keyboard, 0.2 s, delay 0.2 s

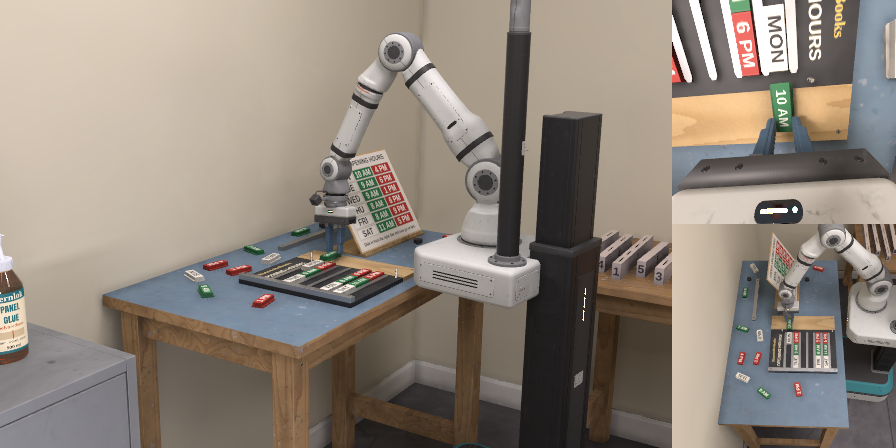R -1 628 2291, -1 99 -10, -83 5 55, 23. Base. Camera 669, 0 24 97, 100 0 0

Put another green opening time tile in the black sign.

> a2 f4 s3 x23
